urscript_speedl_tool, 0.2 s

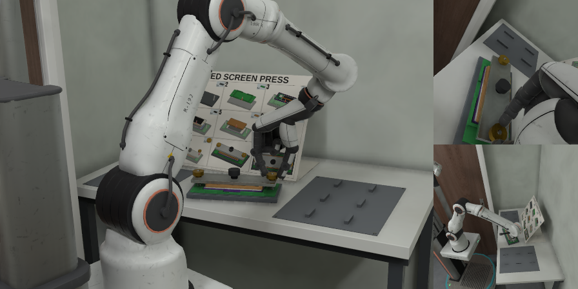R 124 453 1338, -5 100 3, -88 -6 47, 10, tips 19 44 177, 23 87 178, 9 63 98, -14 58 88, -31 57 79. Base. Camera 519, -1 27 96, 100 3 0

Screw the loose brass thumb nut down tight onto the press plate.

speedl(in_tool([0.000, 0.000, 0.000, 0.00, 0.00, 0.00]), a=5)
rq_move(229)
set_thumb([-0.020, -0.096, 0.021])
set_index([-0.012, 0.088, 0.020])
set_middle([0.000, 0.000, 0.000])
set_ring([0.000, 0.000, 0.000])
set_little([0.000, 0.000, 0.000])
set_base([0.000, 0.000, 0.00])
